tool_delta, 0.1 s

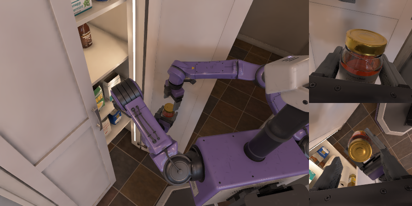R 141 762 613, -1 100 -1, 48 0 -88, 78. L 144 858 622, 47 12 88, 88 0 -47, 72. Camera 1800, 6 78 62, 100 -8 0

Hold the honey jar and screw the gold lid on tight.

R499501461500500487500 L517468494507500499478
